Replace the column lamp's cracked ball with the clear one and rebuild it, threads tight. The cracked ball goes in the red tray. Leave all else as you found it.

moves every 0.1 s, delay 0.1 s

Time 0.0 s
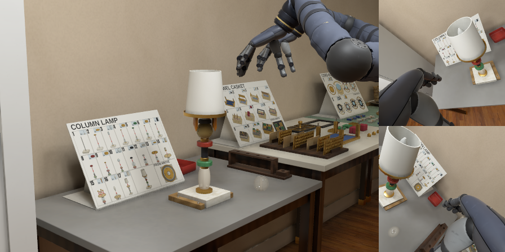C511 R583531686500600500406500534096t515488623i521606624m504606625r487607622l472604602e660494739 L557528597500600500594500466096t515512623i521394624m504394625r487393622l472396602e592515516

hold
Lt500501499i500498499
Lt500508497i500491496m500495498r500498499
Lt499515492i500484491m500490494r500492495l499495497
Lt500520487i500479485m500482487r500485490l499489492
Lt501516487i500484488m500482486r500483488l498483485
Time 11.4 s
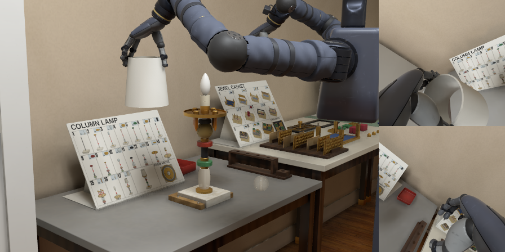C511 R571523717500600500424500565050t515514624i524579625m506579625r490540567l479539560e646493756 L472527608500600500593500464096t516512623i522386621m504393625r488397621l472398604e528513535

L483548484500494500500
L485549486500495501500
L487551488500495501500
L488552490500496500500e506511492
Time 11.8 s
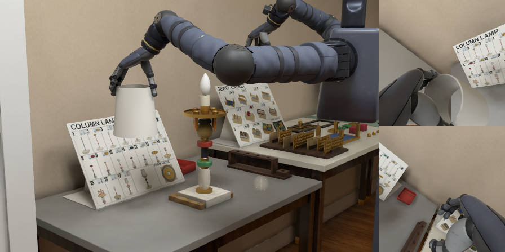C511 R571523717500600500424500565050t515514624i524579625m506579625r490540567l479539560e646493756 L466546603500600500596500471096t516512623i521387621m504393625r488397621l472398604e531519531

L490552491500497500500
L491552492500497500500t498491502i500517506m501506501
L493553493500497500500
L495553495
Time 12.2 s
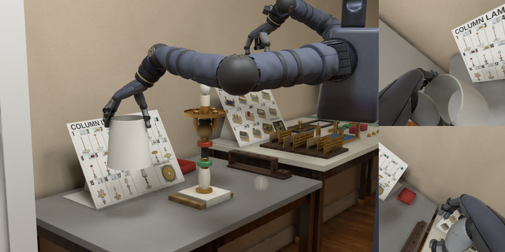C511 R571523717500600500424500565050t515514624i524579625m506579625r490540567l479539560e646493756 L461569599501600500597499475096t515513622i522387621m504393625r488397621l472398604e533524528

L496554496500498501500
L497554497
L498553498e498512505
L499551499e497512507
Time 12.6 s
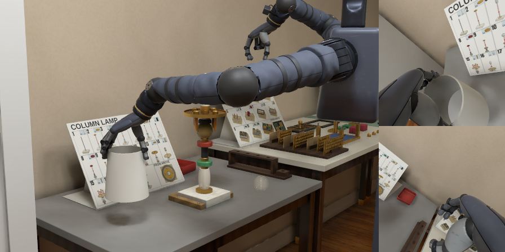C511 R571523717500600500424500565050t515514624i524579625m506579625r490540567l479539560e646493756 L459595597500600500597500477096t515514622i523387621m504394625r488397621l472398604e533532529

L500545500i498518506m500504501
L500534499
L500521500t500492502i498513505m500503501
L500509500t500497501i500504502m500501500
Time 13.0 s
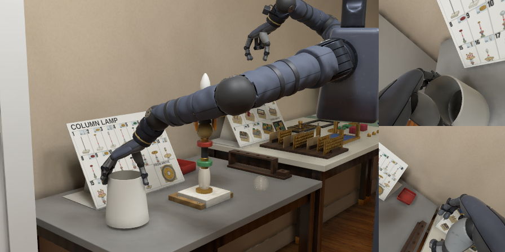C511 R571523717500600500424500565050t515514624i524579625m506579625r490540567l479539560e646493756 L459609597500600500597500477096t515514622i522387621m504394625r488397621l472398604e532536532

L501503500t500501500i501500500m500499500r500499500l500499499
Lt500501500i500499499m500498499r500497500l500498498
Lt500501500i500498498m500496498r500496500l500496498
Lt501500500i500497497m500495497r500496499l500495497
